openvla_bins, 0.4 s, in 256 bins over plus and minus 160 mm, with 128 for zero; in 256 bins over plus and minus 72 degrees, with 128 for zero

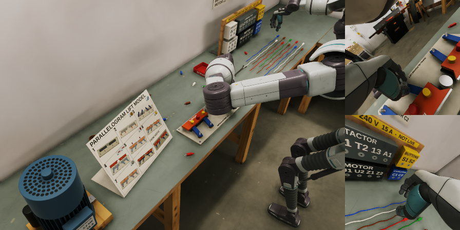R 797 -679 2156, 0 74 67, -20 -65 73, 38, tips 21 28 154, 34 87 154, 9 87 154. L 326 -56 1611, 0 74 68, -48 -59 65, 15, tips 30 -40 153, 34 -77 154, 8 -74 153. Base. Camera 1085, 0 -74 -67

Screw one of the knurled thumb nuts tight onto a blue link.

128 128 128 128 128 128 82 128 128 128 128 128 128 128 128 128 128 128 128 128 154 150 1 126 125 126 128 129 127 128 129 127 128 128 128
